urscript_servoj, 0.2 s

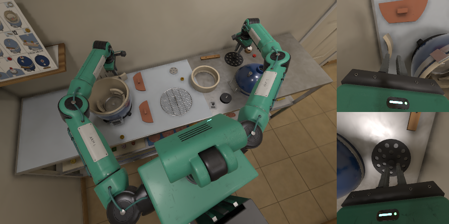R joints 101 63 -123 42 -69 78 65, 591 -773 77, 1 0 -100, 100 -1 1, 19. L joints 100 8 -112 47 -70 76 100, 799 73 140, 10 -4 -99, -89 44 -11, 19. Torso joints 577. Base. Camera 63 87 940, 37 -19 -91, -48 -87 -1
servoj([1.7641, 1.1047, -2.1437, 0.7258, -1.2030, 1.3679, 1.1370]) # right
rq_move(211) # right
servoj([1.7527, 0.1332, -1.9586, 0.8198, -1.2146, 1.3226, 1.7480]) # left
rq_move(211) # left
set_torso([0.577])
set_base([0.000, 0.000, 0.0000])

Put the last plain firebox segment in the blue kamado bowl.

servoj([1.7629, 1.1037, -2.1435, 0.7240, -1.2022, 1.3680, 1.1360]) # right
servoj([1.7273, 0.1139, -1.9662, 0.7679, -1.2169, 1.3166, 1.7711]) # left
rq_move(176) # left
set_base([0.000, 0.000, 0.0002])
